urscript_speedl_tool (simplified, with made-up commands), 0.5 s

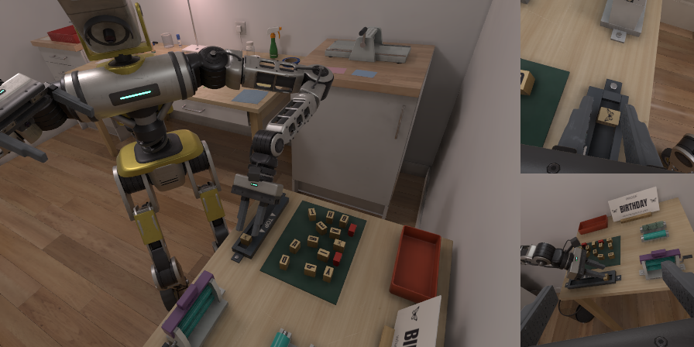R -365 244 447, 86 46 -21, -32 15 -94, 110. L -75 548 462, -30 74 -61, -90 0 44, 31. Base. Camera 605, -5 64 77, 100 8 0

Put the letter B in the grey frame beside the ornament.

right: speedl(in_tool([0.000, 0.000, 0.000, 0.00, 0.00, 0.00]), a=5)
right: rq_move(0)
left: speedl(in_tool([-0.080, -0.181, -0.103, 0.95, 0.02, -1.02]), a=5)
left: rq_move(184)
set_base([0.000, 0.000, 0.000])
